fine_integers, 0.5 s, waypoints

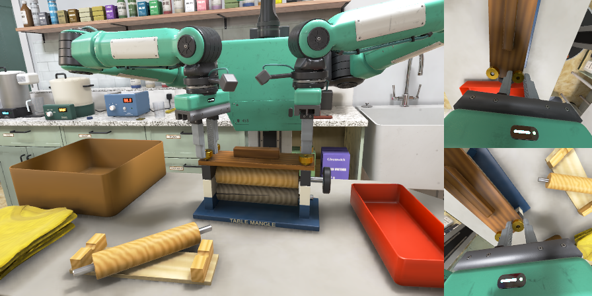R 544 -115 149, -1 1 -100, 83 -56 -1, 25. L 510 92 149, 0 0 -100, -99 13 0, 25. Base. Camera 1138 32 334, -94 -18 -29, -17 98 -5
54417,-11514,14904,-27673,-14634,19,2476,51039,9168,14900,20695,-23585,50,2522,0,0,0

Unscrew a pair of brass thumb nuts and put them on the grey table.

54430,-11485,14918,-27625,-14695,16,2092,51058,9208,14918,22100,-22254,-19,2037,-6,-11,-1
